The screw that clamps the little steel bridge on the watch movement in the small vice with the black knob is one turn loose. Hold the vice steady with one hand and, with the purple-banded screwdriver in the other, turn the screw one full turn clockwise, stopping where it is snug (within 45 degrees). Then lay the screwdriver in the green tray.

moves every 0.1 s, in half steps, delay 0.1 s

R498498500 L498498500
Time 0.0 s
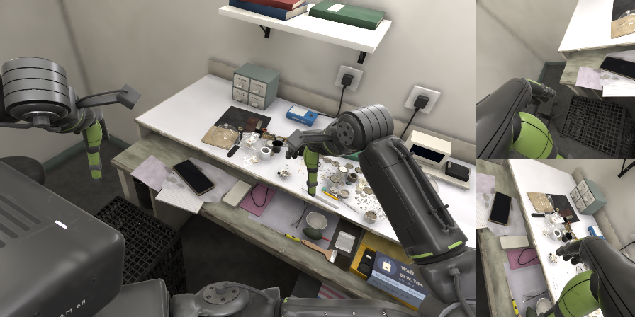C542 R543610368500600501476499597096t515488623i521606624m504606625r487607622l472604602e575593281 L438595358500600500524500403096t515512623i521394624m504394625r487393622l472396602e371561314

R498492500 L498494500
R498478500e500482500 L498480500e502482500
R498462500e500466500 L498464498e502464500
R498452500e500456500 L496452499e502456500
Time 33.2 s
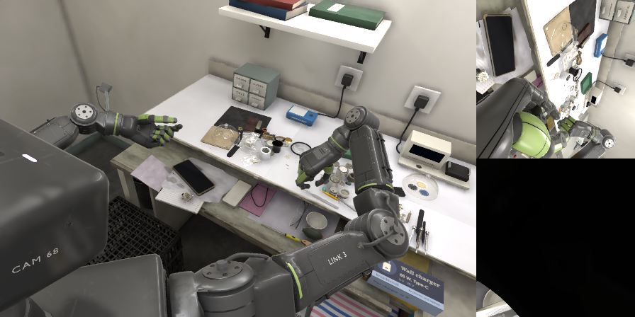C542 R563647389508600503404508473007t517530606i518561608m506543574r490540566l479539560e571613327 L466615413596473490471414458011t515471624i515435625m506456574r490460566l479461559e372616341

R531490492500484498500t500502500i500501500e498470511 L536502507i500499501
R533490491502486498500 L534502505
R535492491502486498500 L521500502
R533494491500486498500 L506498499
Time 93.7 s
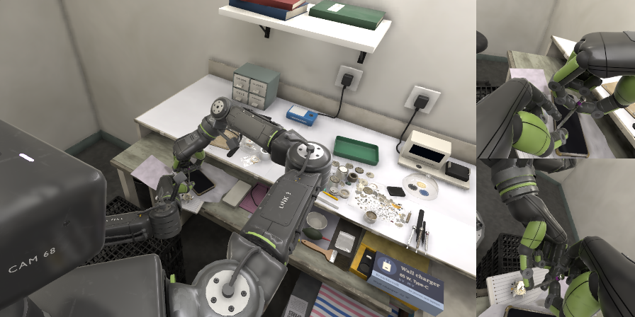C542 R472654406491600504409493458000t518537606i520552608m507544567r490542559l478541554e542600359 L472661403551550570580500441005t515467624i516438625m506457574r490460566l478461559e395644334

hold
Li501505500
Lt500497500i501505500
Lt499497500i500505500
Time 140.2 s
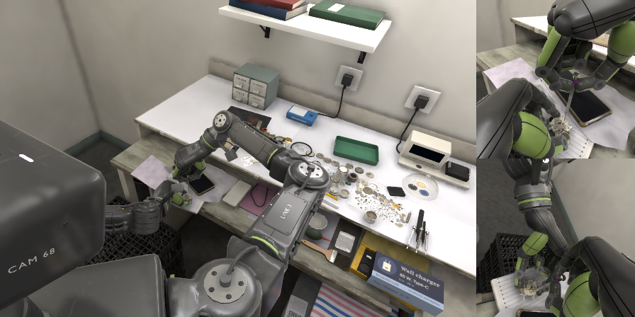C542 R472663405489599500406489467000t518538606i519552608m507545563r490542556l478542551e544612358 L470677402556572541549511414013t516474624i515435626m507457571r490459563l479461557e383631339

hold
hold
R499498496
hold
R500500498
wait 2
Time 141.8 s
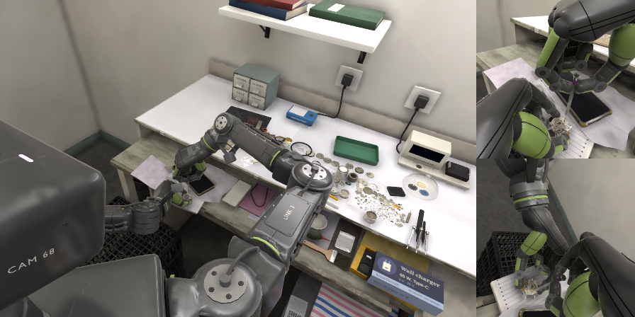C542 R472663405490599501404490473000t518538606i519552608m507545563r490542556l478542551e546612357 L470677402556572541549511414013t516474624i515435626m507457571r490459563l479461557e383631339

R497500496500508500500e507500495
R498500498500508500500e507498495
R500498498500508500500
R500498498500508500500
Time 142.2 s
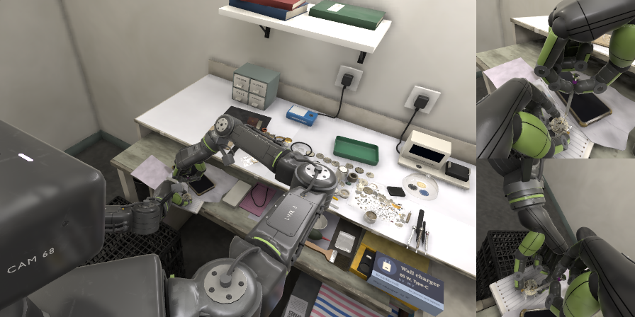C542 R472663405489599501403490479000t518538606i519553608m507545563r490542556l478542551e547611356 L470677402556572541549511414013t516474624i515435626m507457571r490459563l479461557e383631339

hold
hold
hold
hold
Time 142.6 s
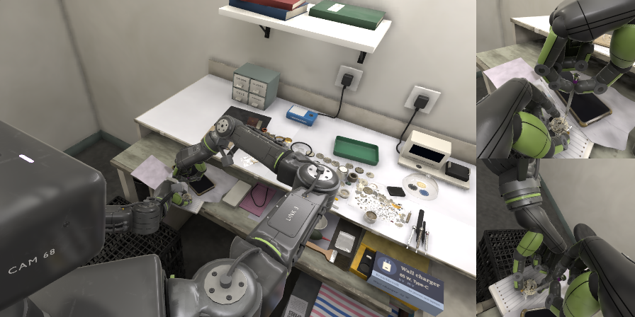C542 R472663405489599501402490483000t518538606i519552608m507545563r490542556l478542551e548611355 L470677402556572541549511414013t516474624i515435626m507457571r490459563l479461557e383631339

R497500496500502500500
R497500496500504500500
R500498498500508500500
R500498498502510500500
R500498498502510500500
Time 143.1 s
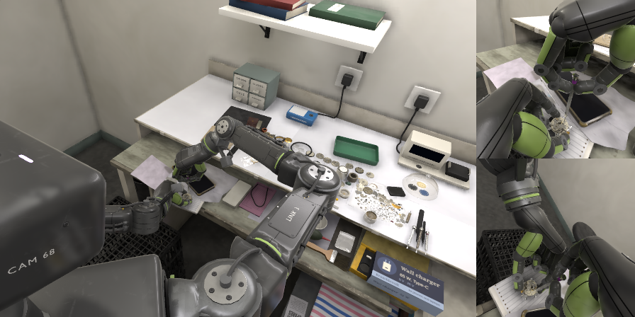C542 R472663405489599502401490487000t518538606i519552608m507545563r490542556l478542551e549611354 L470677402556572541549511414013t516474624i515435626m507457571r490459563l479461557e383631339

R500498498500508500500
R498500498500510500500
R498500498500510500500
R499498496500510500500
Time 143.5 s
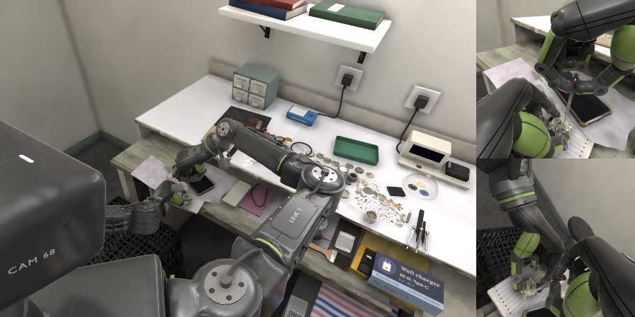C542 R472663405489599503401490494000t518538606i519553608m507545563r490542556l478542551e551611353 L470677402556572541549511414013t516474624i515435626m507457571r490459563l479461557e383631339

R499498496500510500500
R500500498500510500500
R500500498500510498500
R498498498500510498500
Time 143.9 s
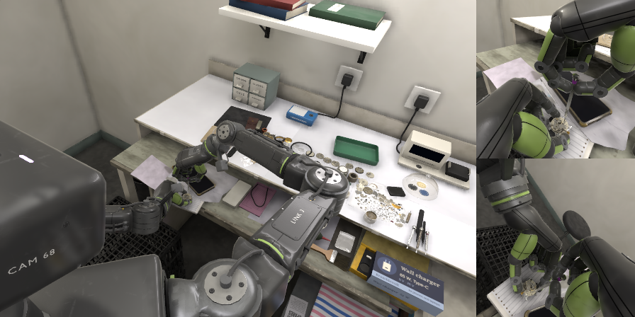C542 R472663405490599503401490502000t518538606i519553608m507545563r490542556l478542551e552610352 L470677402556572541549511414013t516474624i515435626m507457571r490459563l479461557e383631339

R498498498500510500500
R500500498502510500500
R499500496502508500500
R500498498500508500500
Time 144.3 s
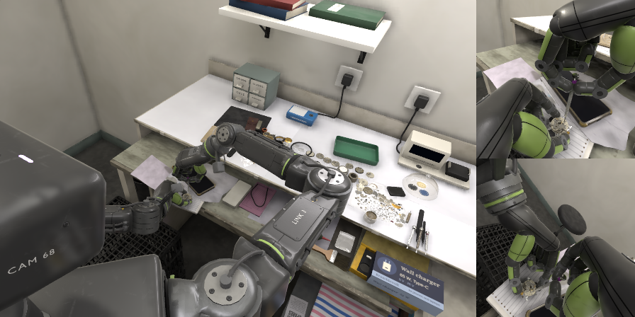C542 R472663405490599504401490508000t518538606i519552608m507545563r490542556l478542551e553610351 L470677402556572541549511414013t516474624i515435626m507457571r490459563l479461557e383631339

R498500498500510500500
R500500498500510500500
R500500498500510500500
hold
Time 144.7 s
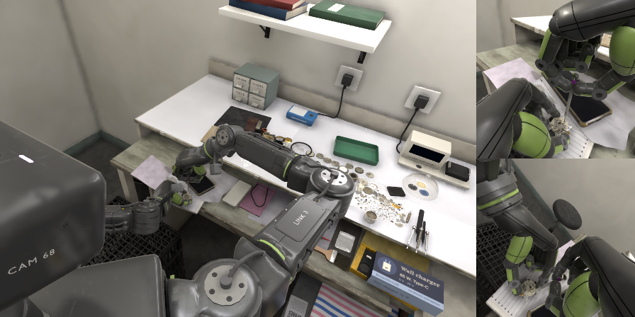C542 R472663405490599505402490516000t518538606i519552608m507545563r490542556l478542551e554609350 L470677402556572541549511414013t516474624i515435626m507457571r490459563l479461557e383632339

hold
hold
R497500496500502500500
R499500496500504500500
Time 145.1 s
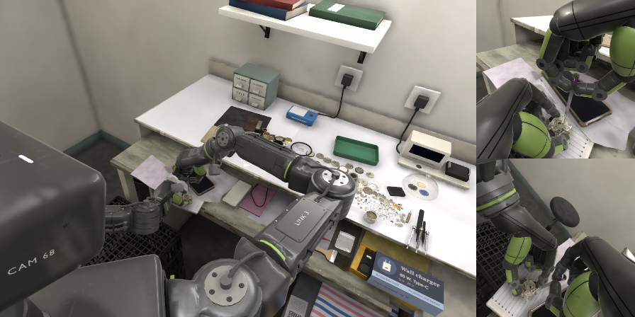C542 R472663405490599505402490518000t518538606i519553608m507545563r490542556l478542551e555609350 L470677402556572541549511414013t516474624i515435626m507457571r490459563l479461557e383632339

R500500498500508500500
R500500498500508500500
R500500498500508500500
R498500498500510500500
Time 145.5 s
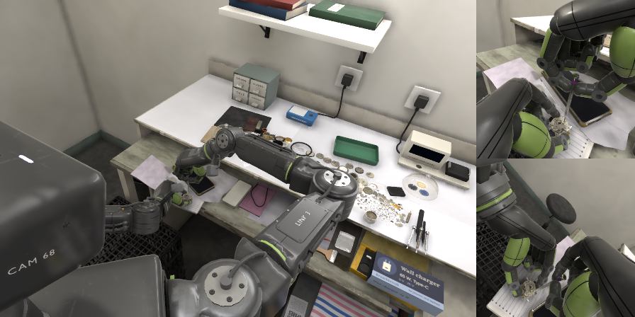C542 R472663405490599505403490523000t518538606i519552608m507545563r490542556l478542551e555609349 L470677402556572541549511414013t516474624i515435626m507457571r490459563l479461557e383632339

R500500498502510498500
R499500496502510498500e504492497
R499500496500510500500
R500500498500510500500
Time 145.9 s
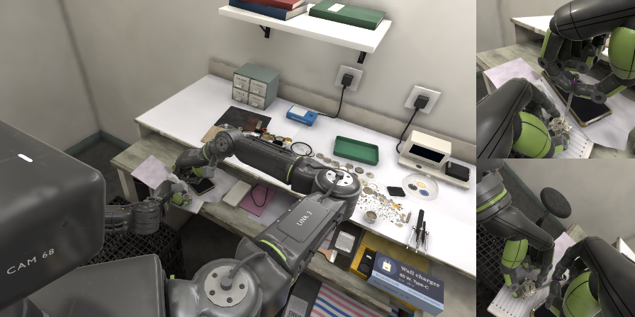C542 R472663405491599507405490531000t518538606i519552608m507545563r490542556l478542551e556607348 L470677402556572541549511414013t516474624i515435626m507457571r490459563l479461557e383631339

R498500498500510500500
R498500498500510500500
R500500498500510500500
R499500496500510500500
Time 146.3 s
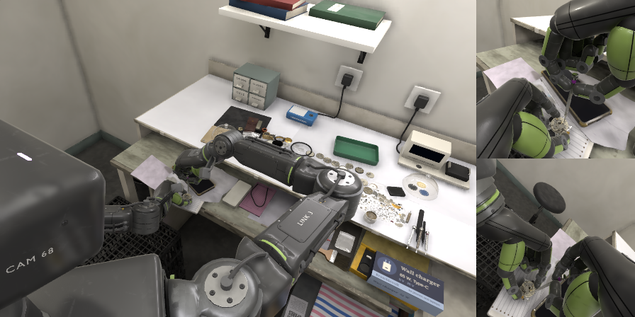C542 R472663405491599507408490537000t518538606i519553608m507545563r490542556l478542551e557607348 L470677402556572541549511414013t516474624i515435626m507457571r490459563l479461557e383631339

R499500496500510500500
R500500498502510498500
R500500498502510498500
R500500498500510500500
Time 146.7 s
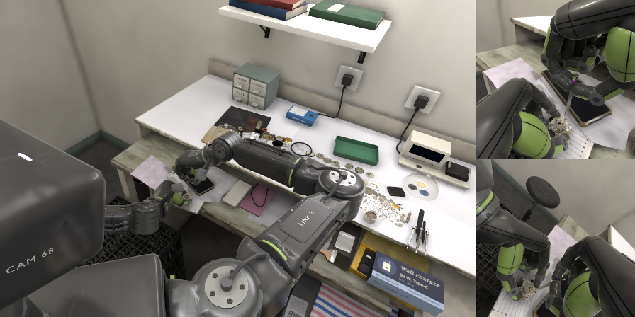C542 R472663405492599508411490544000t518538606i519552608m507545563r490542556l478542551e557606347 L470677402556572541549511414013t516474624i515435626m507457571r490459563l479461557e383631339

R500500498500510500500
R500500498500510500500
R500500498500510500500
R500500498500510500500
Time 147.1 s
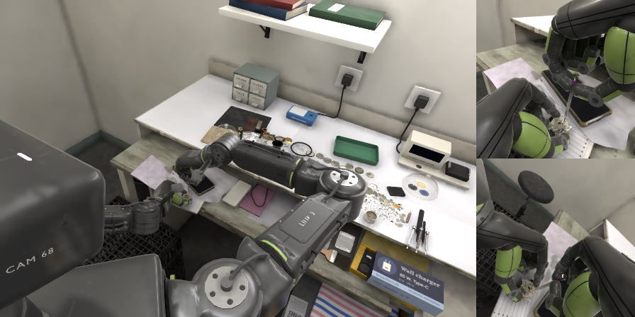C542 R472663405493599508414489551000t518538606i519552608m507545563r490542556l478542551e558606347 L470677402556572541549511414013t516474624i515435626m507457571r490459563l479461557e383631339

hold
hold
hold
R497500496500502498500
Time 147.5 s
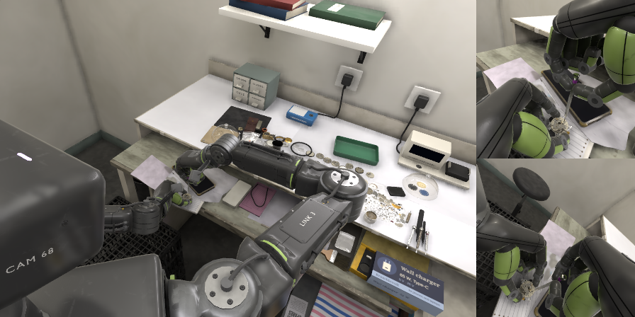C542 R472663405493599508416489553000t518538606i519552608m507545563r490542556l478542551e558606347 L470677402556572541549511414013t516474624i515435626m507457571r490459563l479461557e383631339

R497500496500504498500
R498500498500508500500
R500500498502510500500e502492500
R499500496502510500500
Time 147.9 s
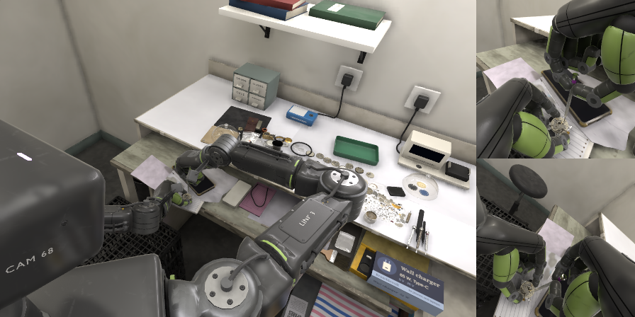C542 R472663405493599508418490557000t518538606i519553608m507545563r490542556l478542551e558606347 L470677402556572541549511414013t516474624i515435626m507457571r490459563l479461557e383631339

R499500496500510500500
R500500498500510498500
R500500498500512498500
R498500498500512500500 Lt501497500m500500499r500500499
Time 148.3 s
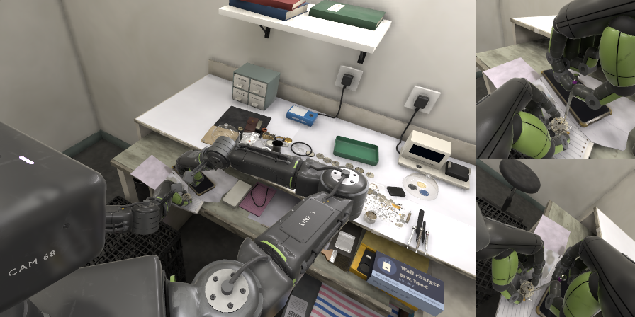C542 R472663405494599509423490564000t518538606i519552608m507545563r490542556l478542551e558605347 L470677402556572541549511414013t516474624i515435626m507457571r490459563l479461557e383632339

R500500498500510500500
R499500496500510500500
R499500496500510500500t502503499i501495497r499501500
R500500498502510498500
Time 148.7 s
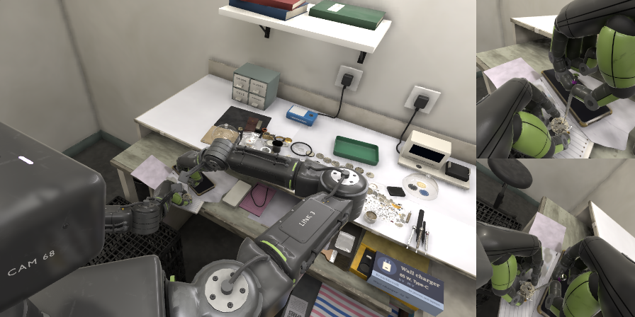C542 R472663405494599509429490569000t518538606i520552608m507545563r490543556l478542551e558605347 L470677402556572541549511414013t516474625i515435626m507457570r490459562l479461557e383632339

R500498498502512498500 L500498498
R498498498500512500500
R498500498500510500500
R499500496500510500500
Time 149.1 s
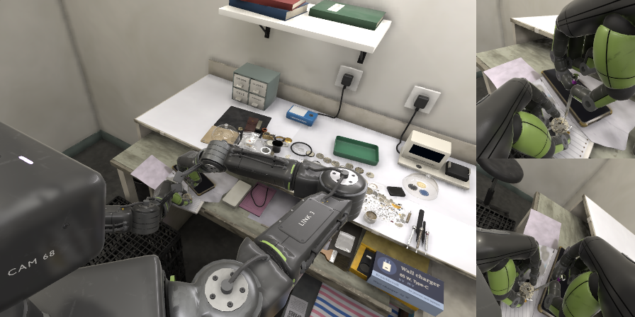C542 R473663405496599510434490575000t519537606i520552607m507545563r489543556l478542551e558606347 L470677402556572541549511414013t516474625i515435626m507457570r490459562l479461557e383632339

R499498496500510500500
R500498498500510500500
R498500498500510500500
R497498496502510498500
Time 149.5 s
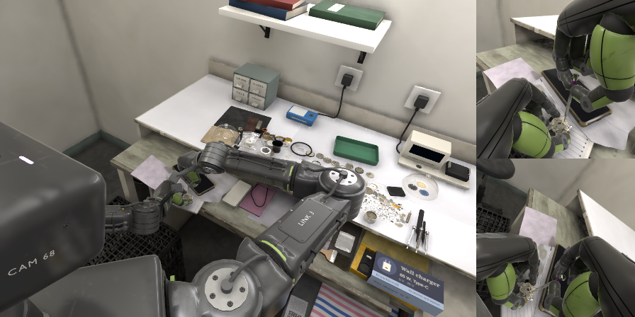C542 R473663405496599510440490580000t519537606i520552607m507545563r489543556l478542551e557606347 L470677402556572541549511414013t516474625i515435626m507457570r490459562l479461557e383632339

R499498496502512498500
R500498498500512500500
R500498498500510500500 Lt499497499
hold
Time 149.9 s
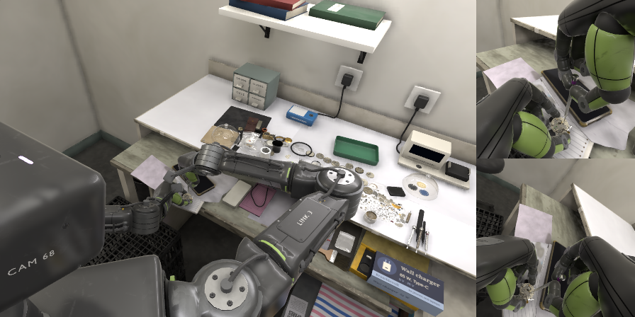C542 R473663405497599510446490584000t519537606i520552607m507545563r489543556l478542551e557606348 L470677402556572541549511414013t516474625i515435626m507457570r490459562l479461557e383632339

Rt500505498i500496498
hold
hold
R498500498500504500500
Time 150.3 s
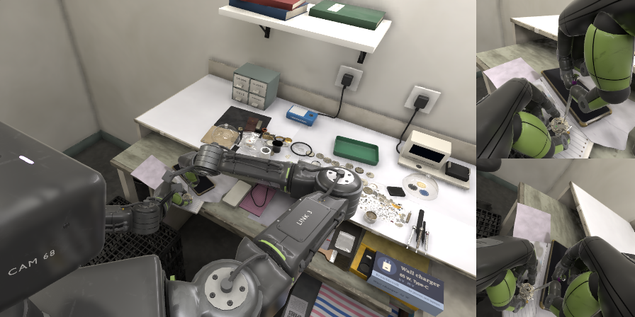C542 R473663404498599510447490584000t518537606i519552608m507545563r489543556l478542551e557606348 L470677402556572541549511414013t516474624i515435626m507457570r490459562l479461557e383632339

R498500498500506500500
R499498496500510500500
R499498496500512500500
R500498498500514500500
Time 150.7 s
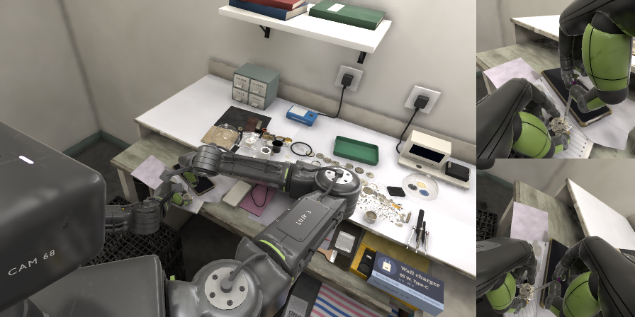C542 R473663404498599510453490588000t518537606i519552608m507545563r489543556l478542551e556607349 L470677402556572541549511414013t516474624i515435626m507457570r490459562l479461557e383632339

R500498498502514500500
R497498496502514500500
R497498496500514500500
R500498498500514500500
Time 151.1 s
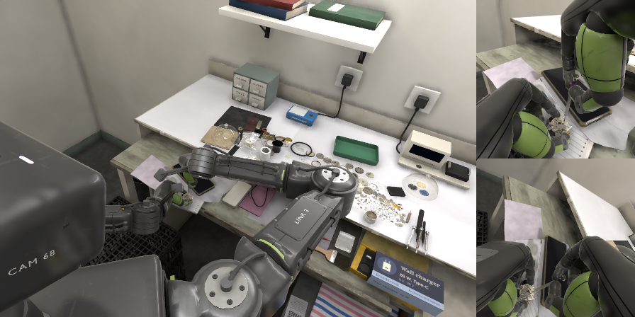C542 R473663404499599511462490592000t518537606i519552608m507545563r489543556l478542551e555607350 L470677402556572541549511414013t516474624i515435626m507457570r490459562l479461557e383632339

R500498498500512500500
R500498498500512500500
R500498498500514498500
R497498496500514498500
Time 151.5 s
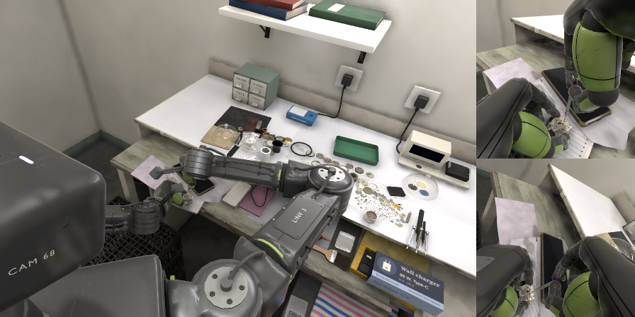C542 R473663404500599510472490596000t518537606i519552608m507545563r489543556l478542551e553608352 L470677402556572541549511414013t516474624i515435626m507457570r490459562l479461557e383632339

R497498496500514500500
R499498496502514500500
R500498498502514500500
R498498498500514500500
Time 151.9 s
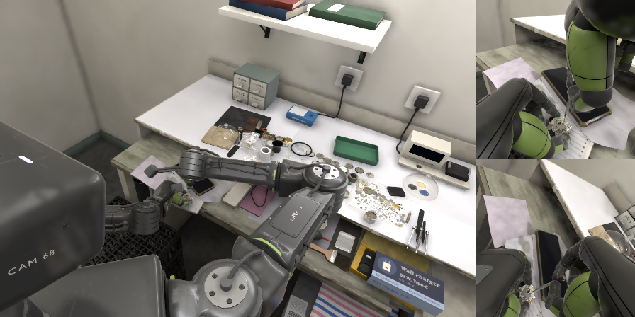C542 R473663404501599511483489598000t518537606i519552608m507545563r489543556l478542551e551609353 L470677402556572541549511414013t516474624i515435626m507457570r490459562l479461557e383632339

R497498496500514500500
R499498496500512500500
R499498496500512498500e491494508
R500498498500514498500
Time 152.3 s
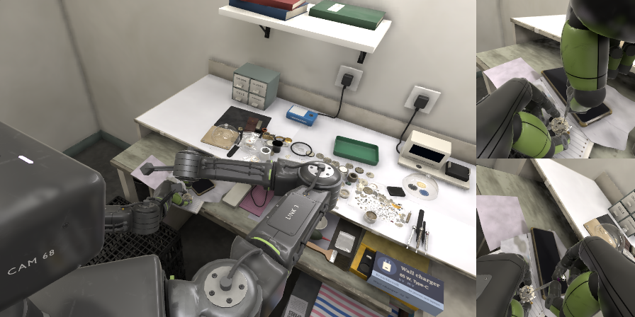C542 R473663404502599510492490599000t518537606i519552608m507545563r489543556l478542551e548608355 L470677402556572541549511414013t516474624i515435626m507457570r490459562l479461557e383632339

R498498498500514500500
R498498498500514500500
R499498496500512500500
R499498496500508500500
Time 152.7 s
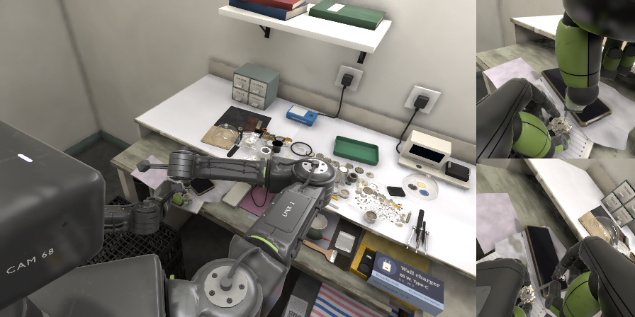C542 R473663404503599510502490599000t518538606i519552608m507545563r489543556l478542551e546609357 L470677402556572541549511414013t516474624i515435626m507457570r490459562l479461557e383631339

hold
hold
hold
R500498498502504498500
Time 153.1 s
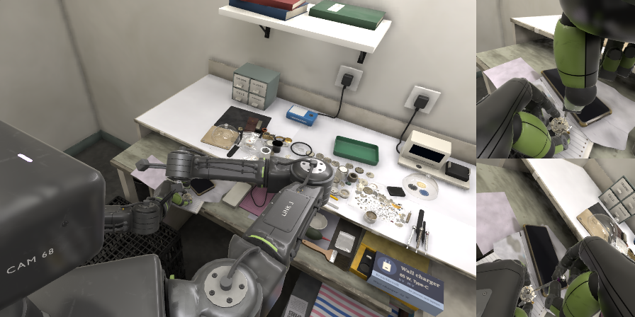C542 R473663404503599510504490599000t518538606i519552608m507545563r489543556l478542551e545609357 L470677402556572541549511414013t516474624i515435626m507457570r490459562l479461557e383631339

R498498498502506500500
R498498498500510500500
R500498498500514500500
R500498498500514500500
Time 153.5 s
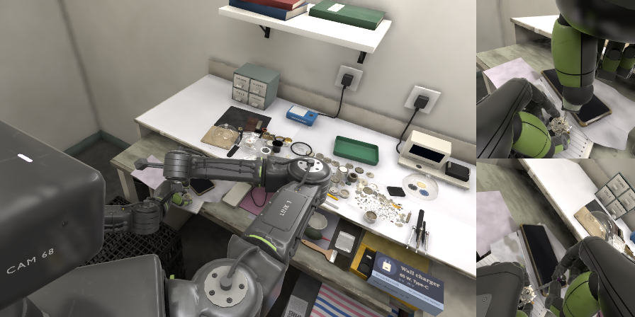C542 R473663404504599510511490599000t518538606i519552608m507545563r489543556l478542551e543609358 L470677402556572541549511414013t516474624i515435626m507457570r490459562l479461557e383631339

R500498498500514500500
R498498498500516500500
R497498496500516500500
R499498496500514498500
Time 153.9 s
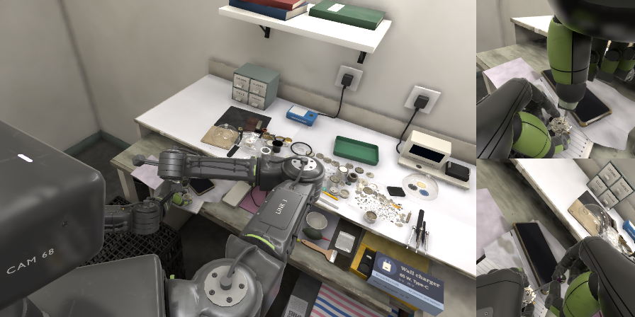C542 R473663404505599509522490597000t518538606i519552608m507545563r489543556l478542551e540610360 L470677402556572541549511414013t516474624i515435626m507457570r490459562l479461557e383631339

R500498498500514498500
R498498498500516500500
R498498498500516500500
R499498496500514500500
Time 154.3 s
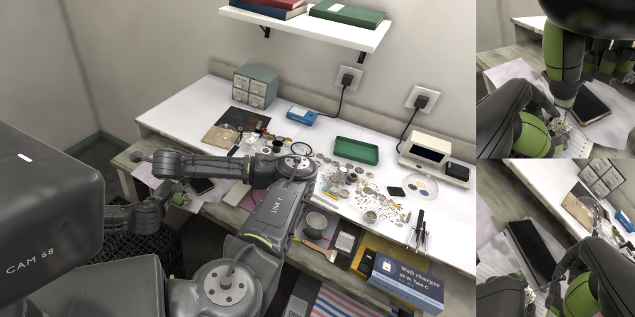C542 R473663404506599508532490594000t518538606i519552608m507545563r489543556l478542551e538610361 L470677402556572541549511414013t516474624i515435626m507457570r490459562l479461557e383631339

R500498498502514500500
R500498498502516500500e483498507
R498498498500516498500
R498498498500514498500
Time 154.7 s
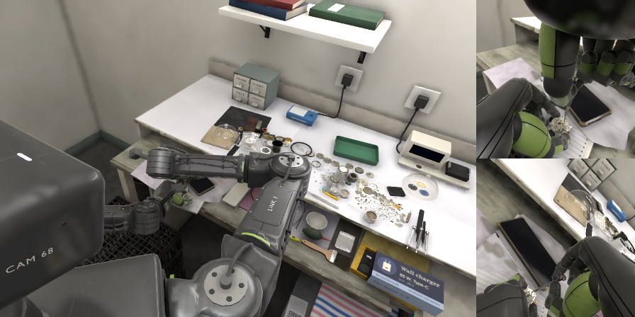C542 R473663404507599508542490590000t518537606i519552608m507545563r489543556l478542551e535611363 L470677402556572541549511414013t516474624i515435626m507457570r490459562l479461557e383631339

R499498496500514500500
R499498496500514500500
R500498498500516500500
R498498498500516500500e485494507
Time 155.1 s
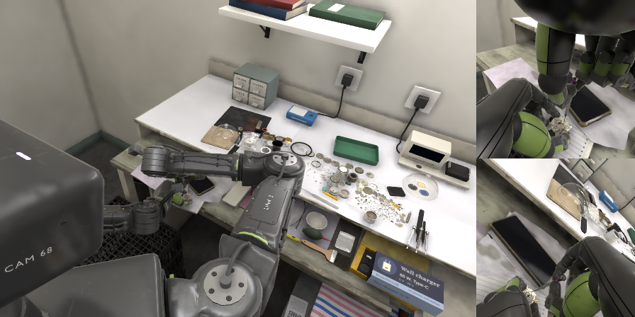C542 R473663404508599507552490585000t518538606i519552608m507545563r489543556l478542551e532611364 L470677402556572541549511414013t516474624i515435626m507457570r490459562l479461557e384631339

R497498496500514500500
hold
hold
hold
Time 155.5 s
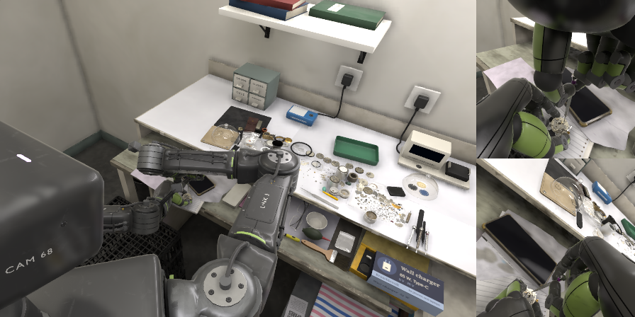C542 R473663404508599506559490581000t518538606i519552608m507545563r489543556l478542551e529611365 L470677402556572541549511414013t516474624i515435626m507457570r490459562l479461557e383631339

hold
R500498498500504500500e496488503
R500498498500506500500e493486504 Le500494502
R498498498500508500500e489490504
R498498498500510498500e485492505 Lt498497500i501504499
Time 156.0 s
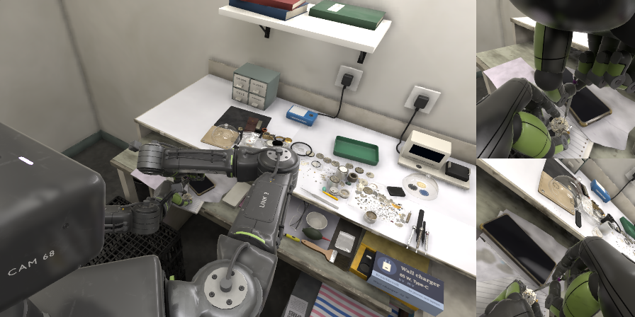C542 R473663404508600506561491579000t518537606i519552608m507545563r489543556l478542551e528608366 L470677402556572541549511414013t516474624i515435626m507457570r490459562l479461557e384631339

R498498498500512498500e485492505
R497498496500514500500e487490505
R499500496502514500500e487490505
R500498498502512500500e487490505
